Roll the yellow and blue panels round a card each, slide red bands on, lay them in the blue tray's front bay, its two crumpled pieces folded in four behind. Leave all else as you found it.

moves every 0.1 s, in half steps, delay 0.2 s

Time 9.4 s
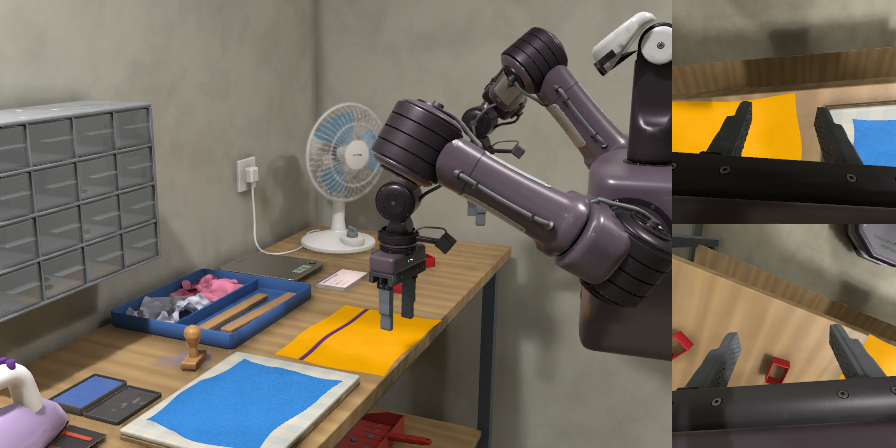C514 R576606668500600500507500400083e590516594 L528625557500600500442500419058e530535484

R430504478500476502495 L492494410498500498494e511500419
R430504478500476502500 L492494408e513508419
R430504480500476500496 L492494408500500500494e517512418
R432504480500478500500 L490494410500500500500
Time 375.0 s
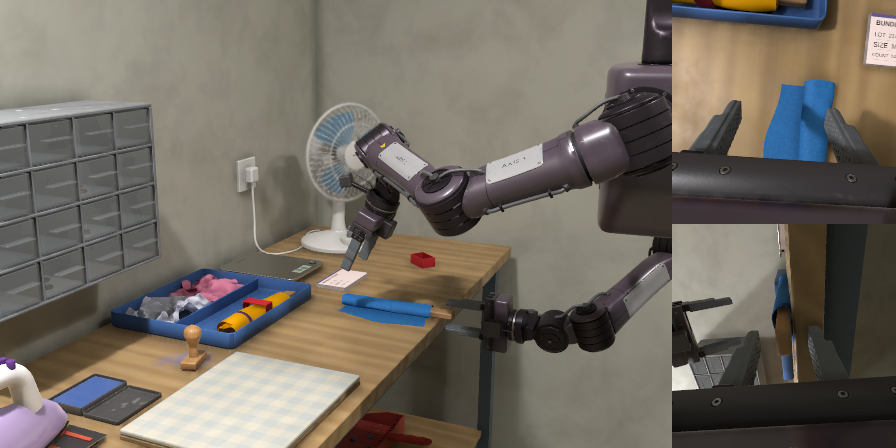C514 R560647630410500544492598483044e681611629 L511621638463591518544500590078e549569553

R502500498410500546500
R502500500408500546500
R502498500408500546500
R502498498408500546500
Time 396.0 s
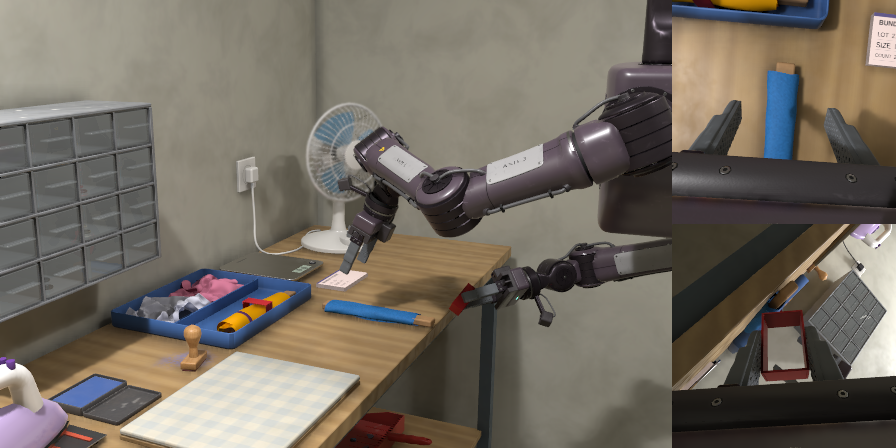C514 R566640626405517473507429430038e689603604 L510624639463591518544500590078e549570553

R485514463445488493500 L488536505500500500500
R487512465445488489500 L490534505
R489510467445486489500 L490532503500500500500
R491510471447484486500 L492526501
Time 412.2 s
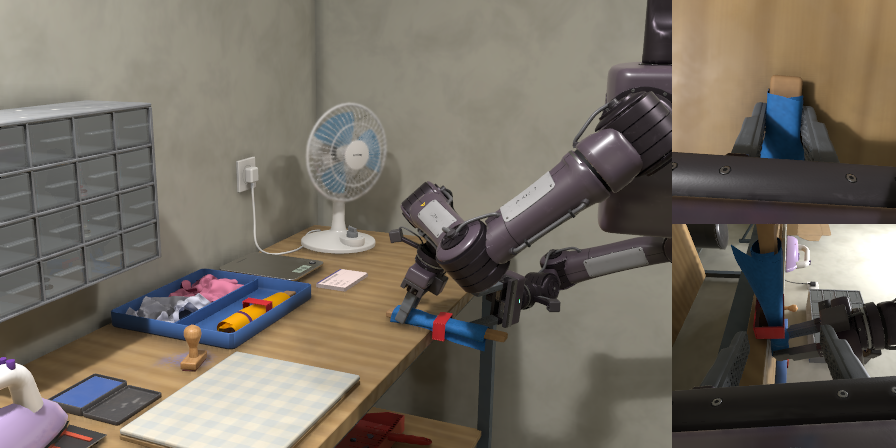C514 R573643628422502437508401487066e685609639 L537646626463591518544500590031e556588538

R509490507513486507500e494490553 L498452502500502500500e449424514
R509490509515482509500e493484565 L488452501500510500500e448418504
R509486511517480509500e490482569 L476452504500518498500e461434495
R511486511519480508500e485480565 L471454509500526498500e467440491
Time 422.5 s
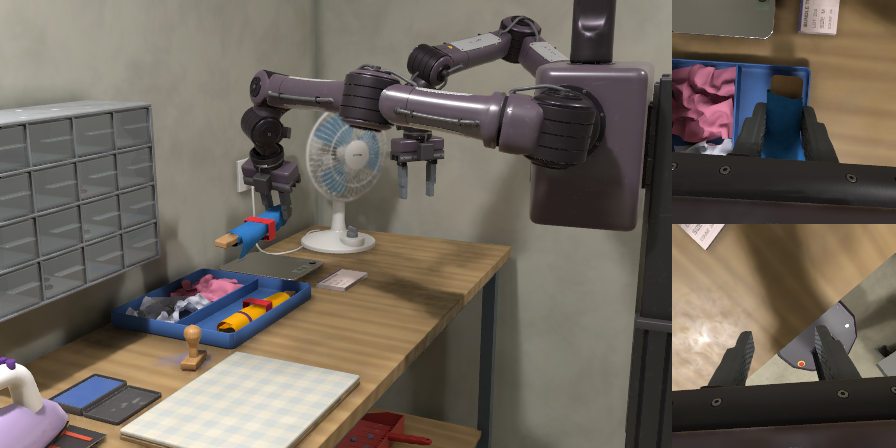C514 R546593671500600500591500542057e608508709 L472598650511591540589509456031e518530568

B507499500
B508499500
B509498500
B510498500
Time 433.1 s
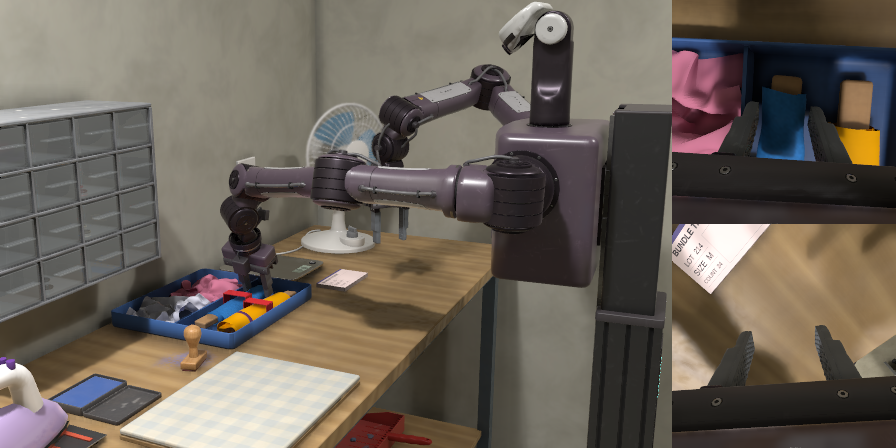C514 R533621680500600500591500542057e595536718 L458642661511591540589509455046e505565580

L497466492500484500500
L494480497502474498500
L492492499502468498500
L490496501502466498500
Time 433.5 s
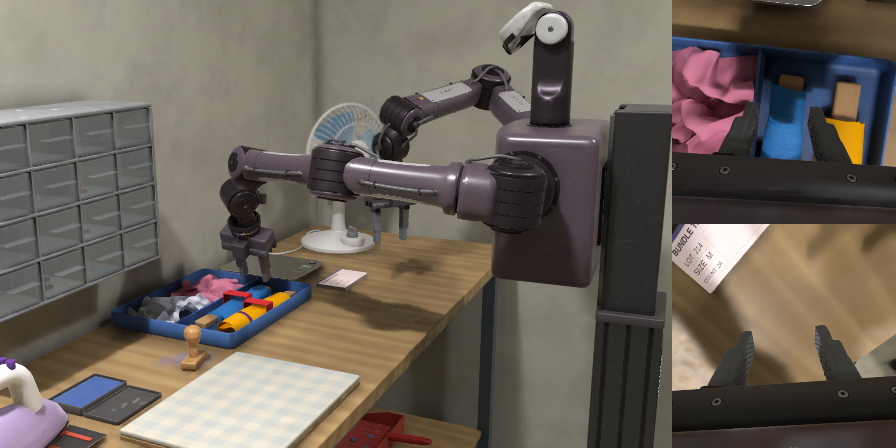C514 R533620680500600500591500542057e595536718 L457634660507591541594509466046e503562575

L490494501502466498500
L492494501502466498500
L490496499502464500500
L490496501502464500500
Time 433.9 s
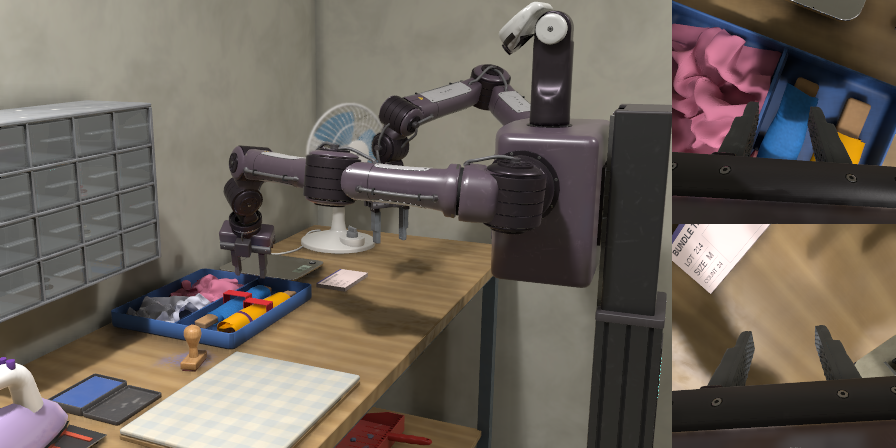C514 R533621680500600500591500542057e595536718 L454633661497590543599507491046e502563571

L490494501502466498500
L490494501502466498500
L490496499502466498500
L490494499502466498500
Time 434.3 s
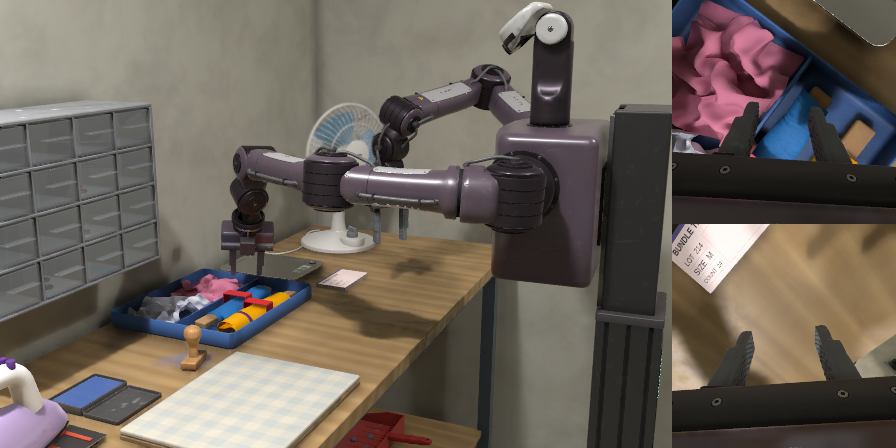C514 R533620680500600500591500542057e595536718 L451633661487590542598506518046e501564570

L490494499502466500500
L492494499502466500500
L492496499502466498500
L490496499502466498500
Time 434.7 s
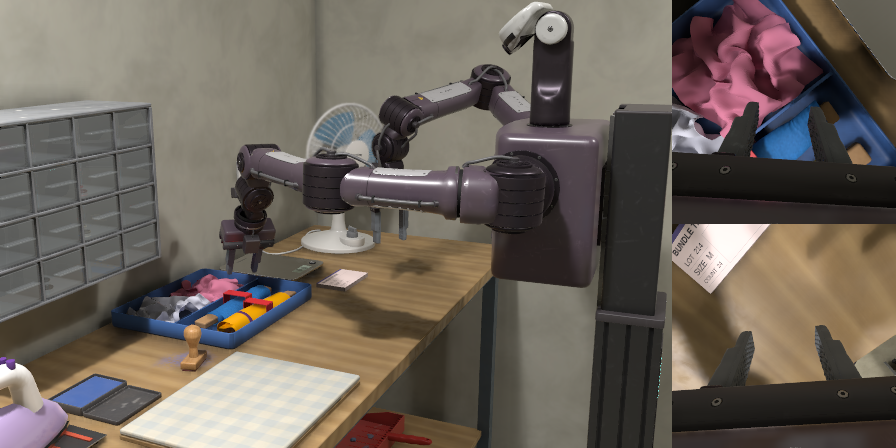C514 R533621680500600500591500542057e595536718 L448632661477590538590505543046e502565570

L490494499502466498500
L492494499502466498500
L492494497500466500500
L492496497500466500500
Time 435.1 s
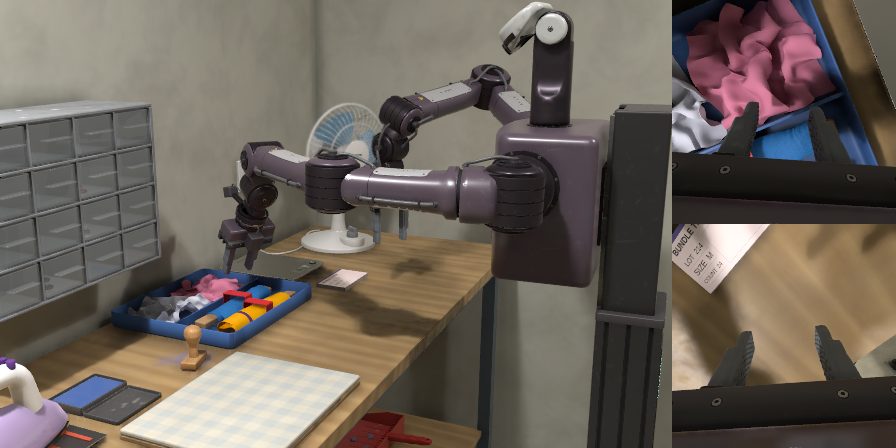C514 R533621680500600500591500542057e595536718 L446631662470590532576502565046e503565574

L490494499502466500500
L492494497502466498500
L492494497502468498500
L494496497502476500500
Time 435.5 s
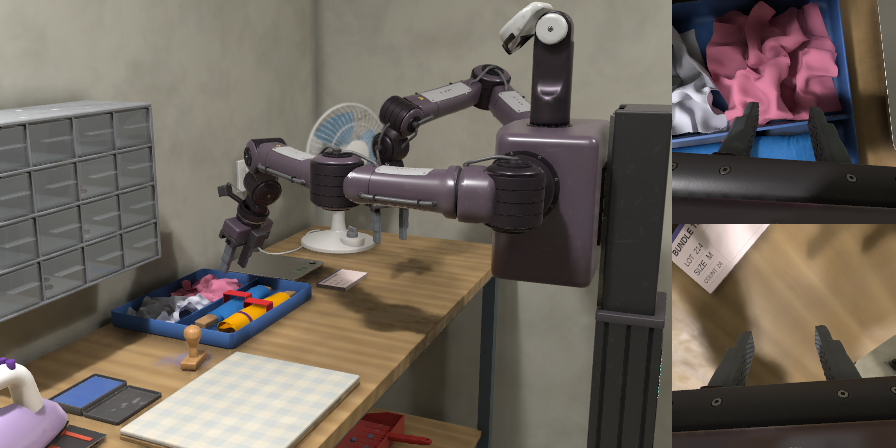C514 R533621680500600500591500542057e595536718 L443630662463590524556501583046e505565580

L498498496500484500500
L500498496500492500500
hold
hold
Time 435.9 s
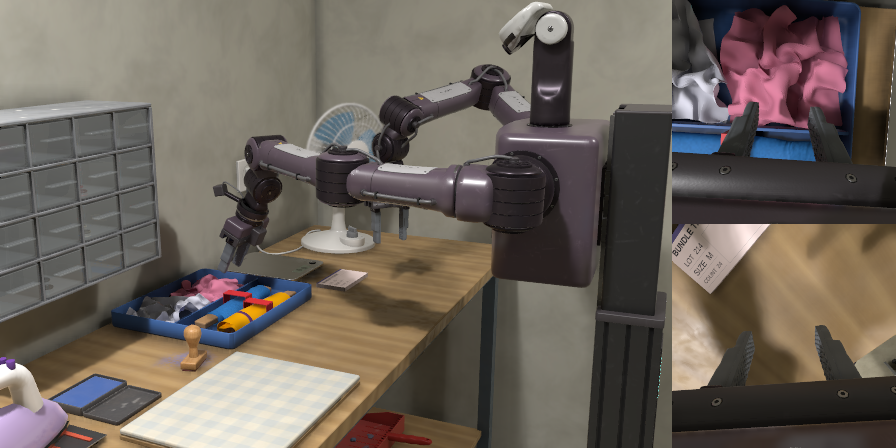C514 R533621680500600500591500542057e595536718 L442630662461590519545500589046e507565584

L504498496
hold
hold
hold
hold
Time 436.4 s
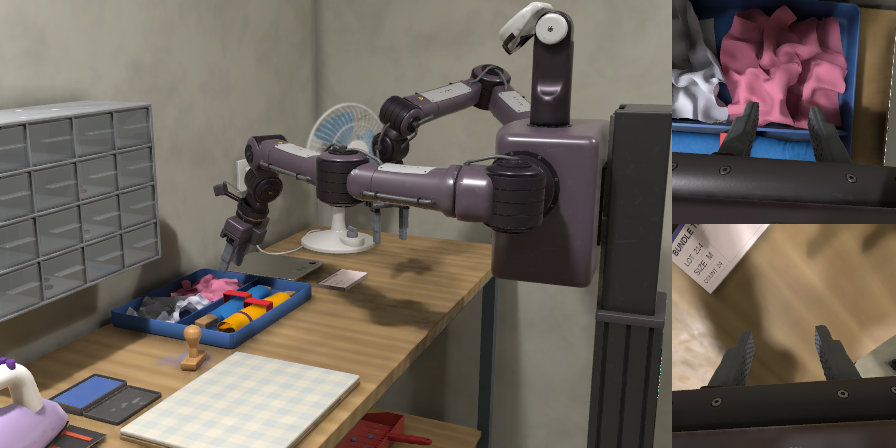C514 R533621680500600500591500542057e595536718 L442630662461590520545500589046e507565584

L502498496
L500498496
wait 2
L504498498
hold
L502502498500500500497
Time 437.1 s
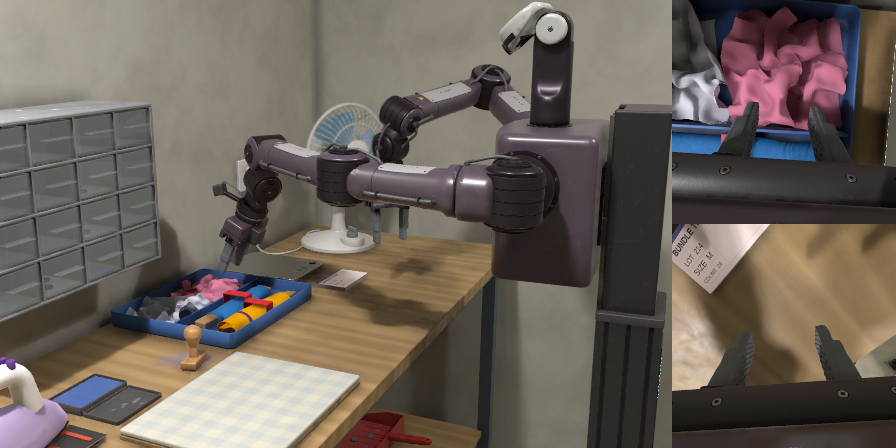C514 R533621680500600500591500542057e595536718 L442630662461590520545500589046e507565584

L502506496
L502510496
L502510496
L502510498
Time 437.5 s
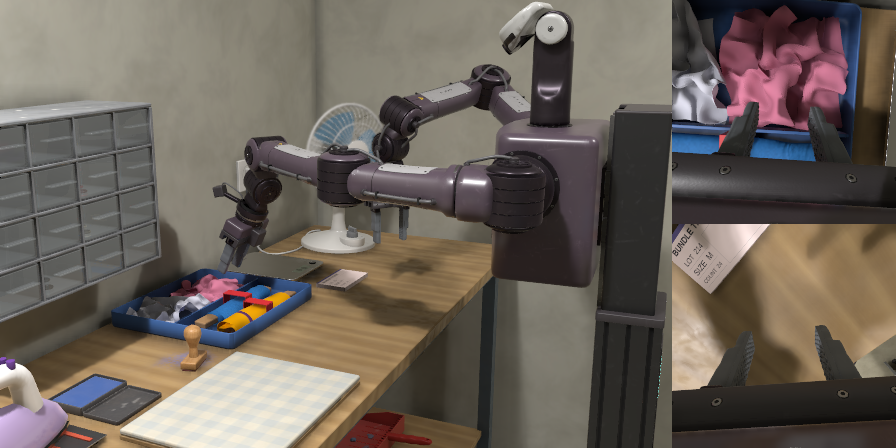C514 R533621680500600500591500542057e595536718 L442631662461590519545500589045e507566585

L502508498
L504508498
L504510496
L502512496
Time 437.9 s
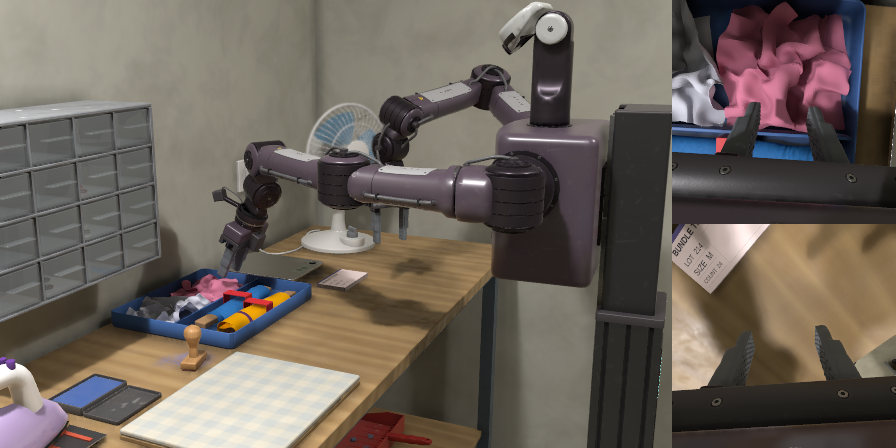C514 R533621680500600500591500542057e595536718 L442634662461590519545500589043e507567585

L500510496
L502508498
L504508498
L502510496
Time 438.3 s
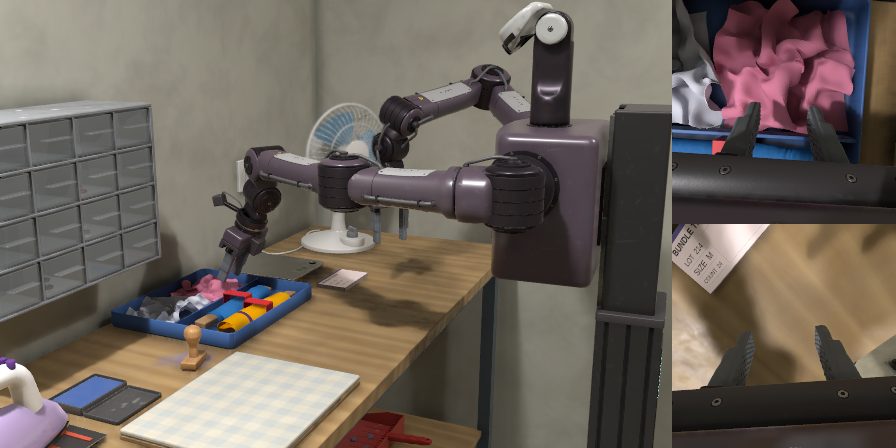C514 R533621680500600500591500542057e595536718 L441636662461590519545500589043e507568586

L502510496
L502510496
L502510496
L502510496
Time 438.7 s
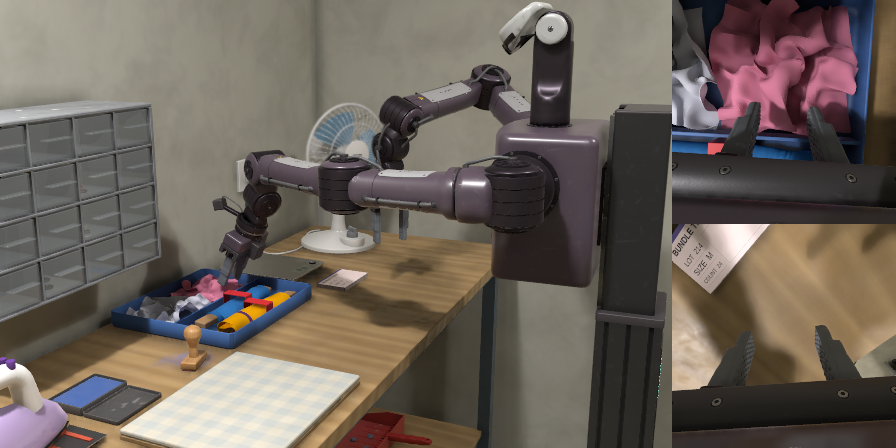C514 R533621680500600500591500542057e595536718 L441639663461590519545500589043e508569586

L502508498
L502508498
L502510498
L502510496
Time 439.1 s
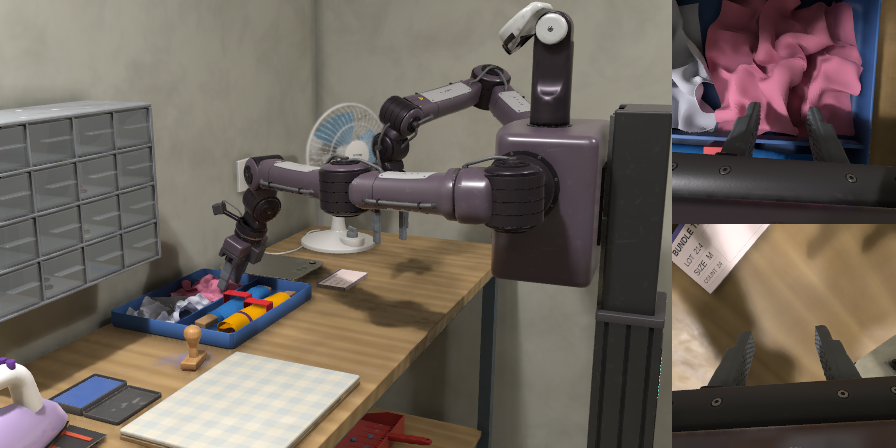C514 R533621680500600500591500542057e595536718 L441641663461590519545500589043e508571587

L502508496
L502508496
L504510496
L504510496
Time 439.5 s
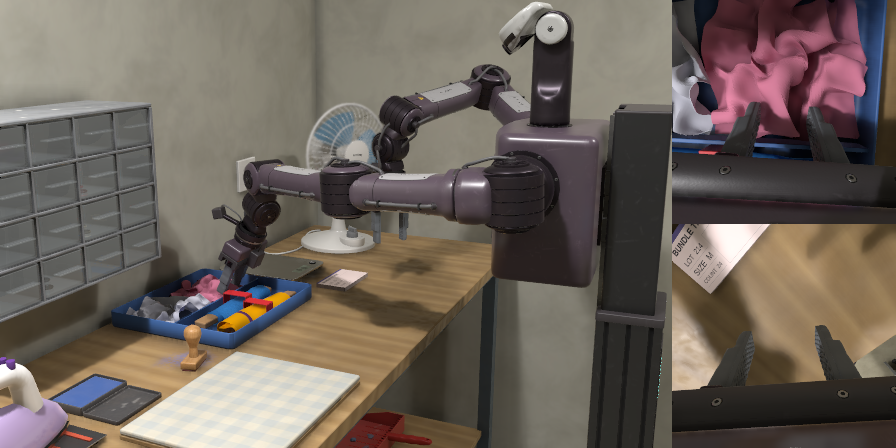C514 R533621680500600500591500542057e595536718 L441644663461590519545500589043e508572587

L502510496500500500497
L502510498500500500509
L502508496
hold
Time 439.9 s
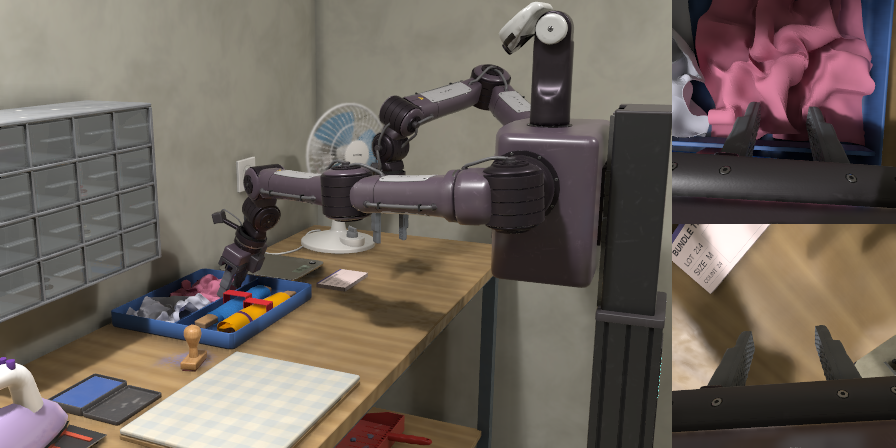C514 R533621680500600500591500542057e595536718 L441646663461590519545500589043e509573588

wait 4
L504498496500500500493
hold
hold
L504498496502500500504
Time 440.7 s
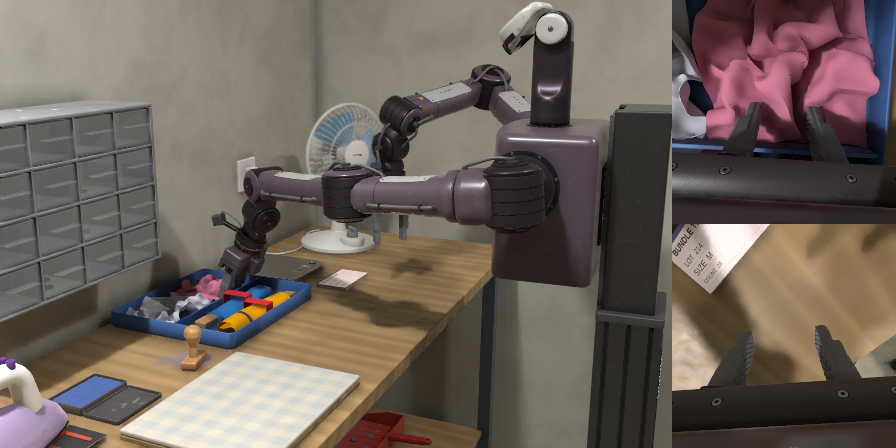C514 R533621680500600500591500542057e595536718 L441647663461590519545500589042e509573588

L504498496502500500504
L502500496500500500504
hold
hold
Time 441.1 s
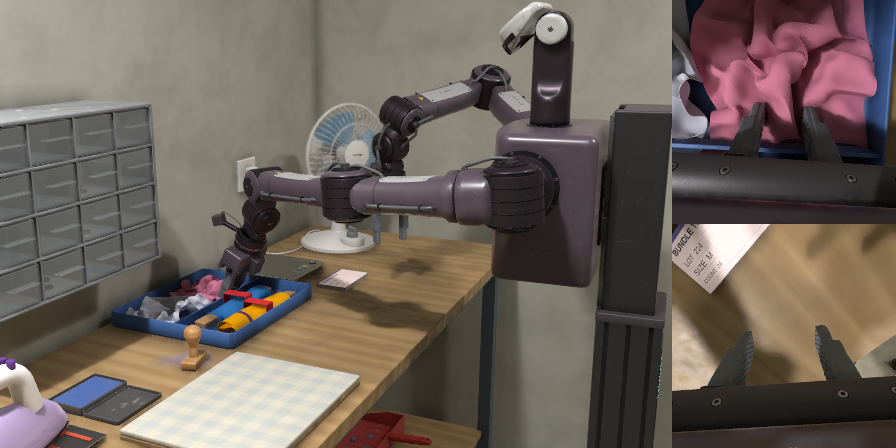C514 R533620680500600500591500542057e595536718 L440647663461590520545500589035e509573588

L504498496500500500504
L504498496500500500504
L504498496500500500504
L504498496500500500504
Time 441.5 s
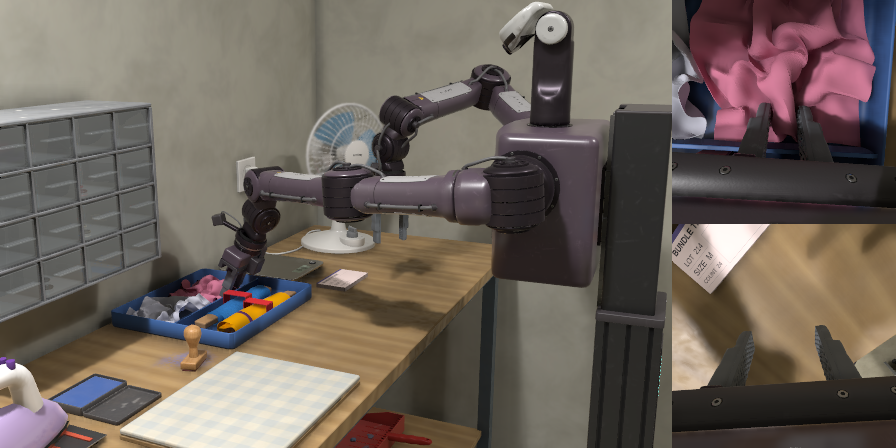C514 R533621680500600500591500542057e595536718 L441647663461590519545500589023e509573588

L502498496500500500504
L502498496500500500504
L504498496502500502504
L504498496502500502504
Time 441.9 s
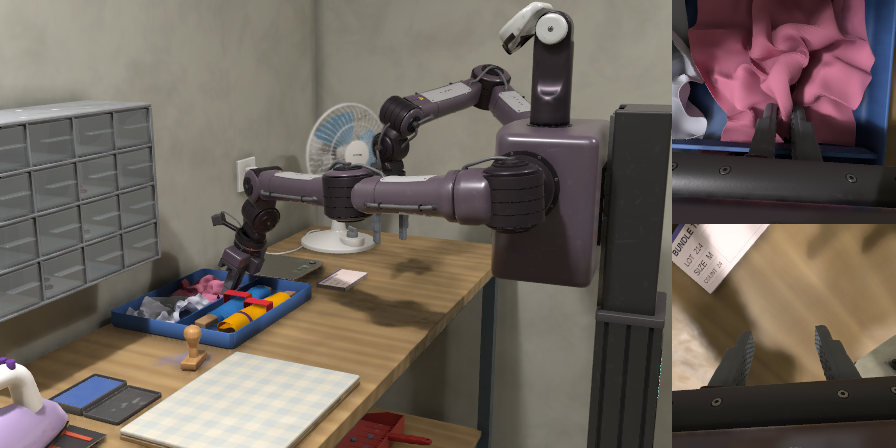C514 R533621680500600500591500542057e595536718 L440647663461590519545500589011e510573589

L503500494500500500504
L504500496500500498504
L504498496500500500504
hold
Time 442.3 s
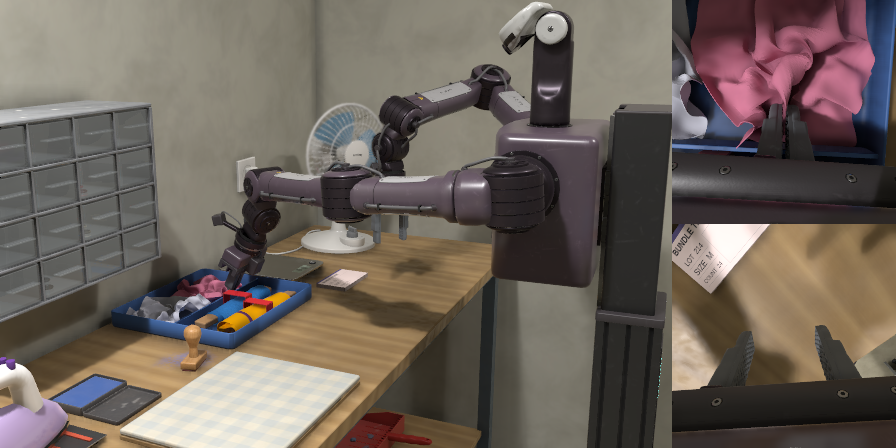C514 R533620680500600500591500542057e595536718 L440647663461590520545500589003e509573588

hold
hold
R500498496500502500500 L504490496
R499498494498504500497e496492494 L506478496500500502500
R497498492494508501500e499490494 L507458493502500504500
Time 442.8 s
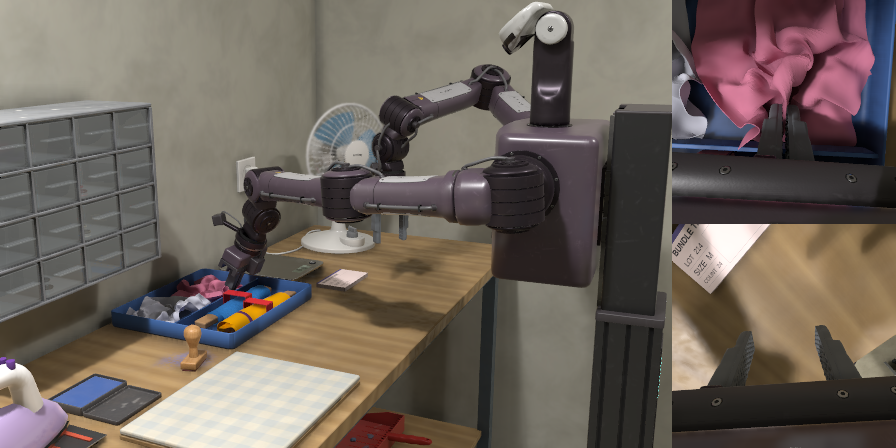C514 R533621680500600500591500542057e595536718 L441647663461590520545500589003e509573587

R495498490492512501500e500494496 L511440491504500506500
R495498488492516501500 L513428489505498508500
R493498487490520501500 L515422491505500508500
R491498487488522501500 L519424488505500508500
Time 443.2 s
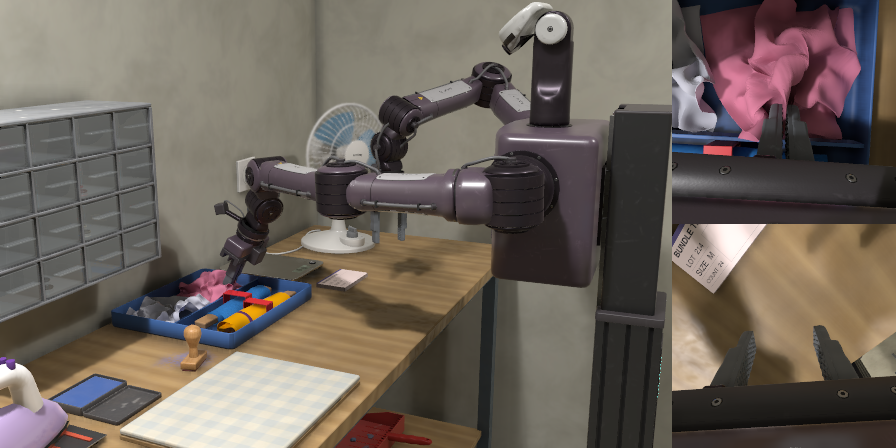C514 R532621679500600495594502535054e595534717 L442637662457588521545500589003e505568580

R491500487488522499500 L523426484505500510500
R491500487488522499500 L525426482505500512500
R491498485488522501496 L525426482505500512500
R489496485488520501500 L525426482505500512500
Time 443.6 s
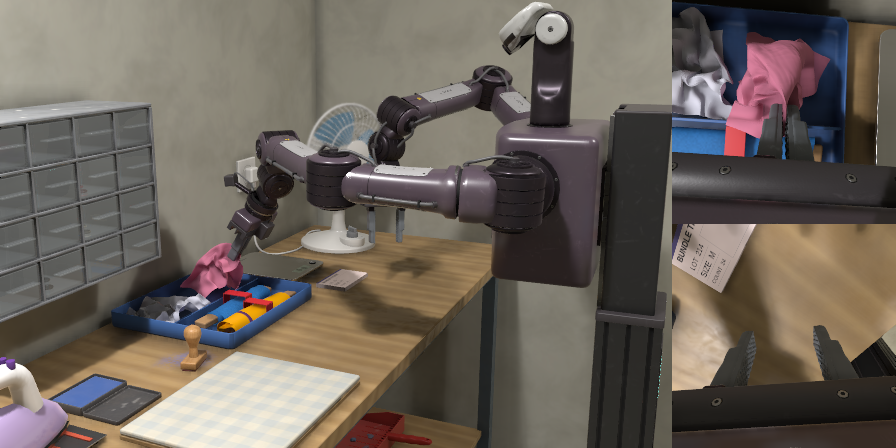C514 R530621676499599487598504519054e596537719 L446620660451584525545500589003e502562570

R491498487488520501500 L527426482505500512500
R491498487488522501500 L527426482507500509500e502452472
R491498487486522501500 L527426482507500509500e506438475
R491498487488522501500 L532430479503500508500e512434477
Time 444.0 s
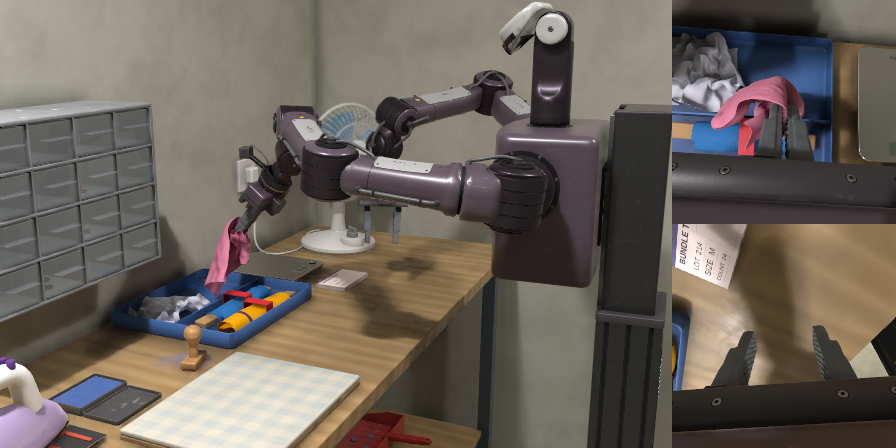C514 R527620674495597478600505502050e598541721 L451604656444578528545500589003e501554563

R489498487488520501497 L538436477502500504500e516434479
R489498487488520501500 L542440472e520434478
R489498485488522501500 L546442470e524436478
R491498487488522501500 L548442470e528436478
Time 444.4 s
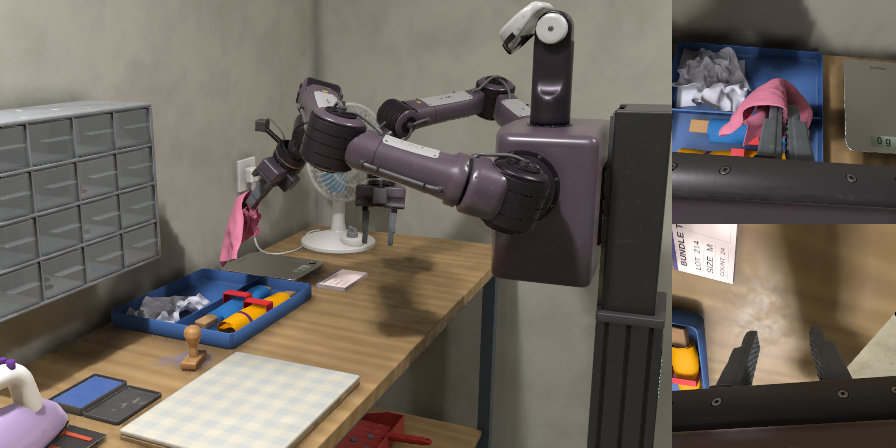C514 R524620671491595470599505485047e599544723 L459589652440574530545500589003e505539557

R491498487488522501500 L549446468498500498500e532438479
R489498487488520501500 L555460465495500492500e535442481
R489496487488520501497 L561476461493500485500e535448483
R491498491490518501500 L561490461490500479500e535454487
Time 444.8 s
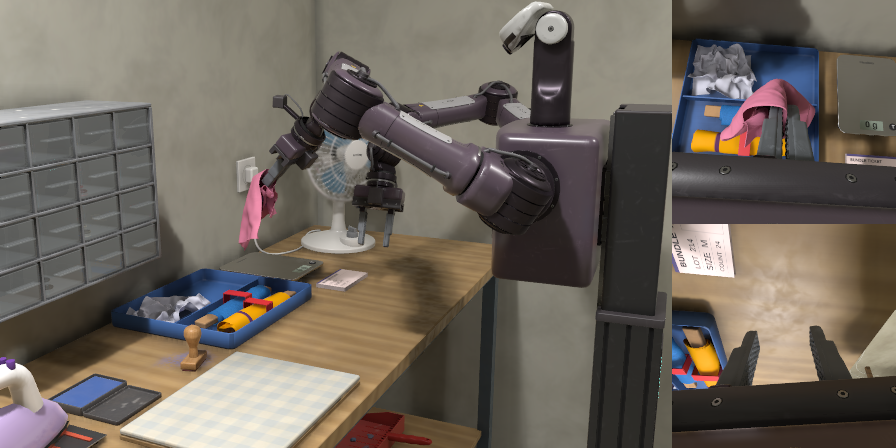C514 R522620669485592463595503469047e602547724 L469577646441575530545500589003e512525551

R493498491492514501500 L559496463488500477500e533460489
R495498492494510501500 L544498472491500483500e524472494
R498498496496506500500 L529500482495500490500e514484499
L513500491
